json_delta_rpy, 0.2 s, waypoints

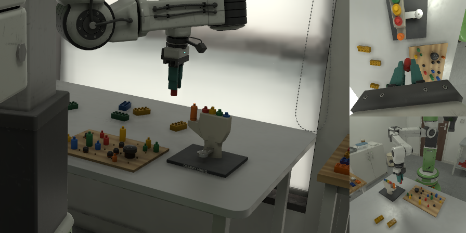R 861 -136 222, 0 0 -100, -97 25 0, 19. Base. Camera -857 -366 651, 95 12 -29, 15 -99 6

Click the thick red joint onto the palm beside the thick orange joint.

{"arm": {"position": {"x": -10.6, "y": -53.7, "z": 4.6}, "rotation": {"roll": 0.0, "pitch": 0.0, "yaw": 1.0}, "grip": 0.01}, "base": {"forward": 0.1, "left": 0.1, "turn_left": 0.0}}
